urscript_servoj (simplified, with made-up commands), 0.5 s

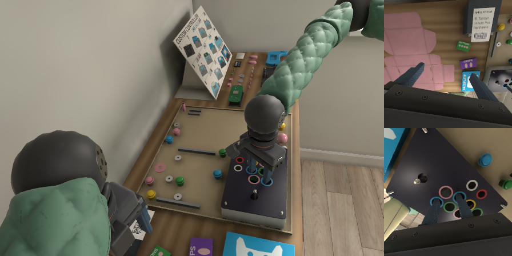R joints 96 31 -100 114 -89 82 14, 658 2 864, 0 0 -100, 93 -36 0, 40. L joints 106 62 -94 105 99 -98 43, 742 394 1043, 0 0 -100, 0 -100 0, 110. Torso joints 561. Base. Camera 514 461 1447, 46 -61 -65, -84 -52 -11
right: servoj([1.6672, 0.5349, -1.7437, 1.9976, -1.5584, 1.4226, 0.2496])
right: rq_move(163)
left: servoj([1.8441, 1.0837, -1.6367, 1.8327, 1.7341, -1.7028, 0.7561])
left: rq_move(0)
set_torso([0.561])
set_base([0.000, 0.000, 0.0000])

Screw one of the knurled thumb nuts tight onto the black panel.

right: servoj([1.6777, 0.5336, -1.7310, 1.9840, -1.5388, 1.4367, 0.2110])
right: rq_move(174)
